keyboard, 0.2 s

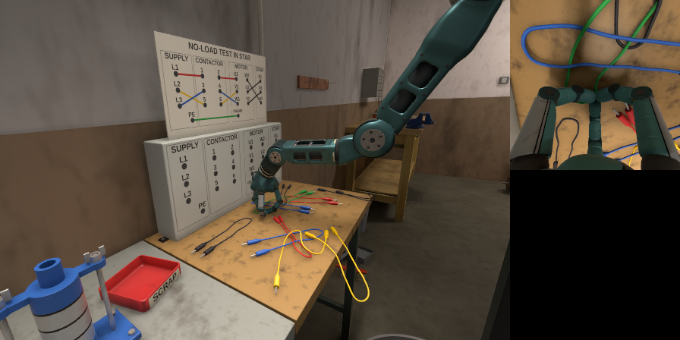R 24 382 774, 0 100 -1, 67 -1 -74, 2, tips 0 -8 137, 9 5 137, -9 5 138. Base. Camera 381, -1 27 96, 100 4 0

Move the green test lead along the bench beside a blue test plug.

> r7 x2
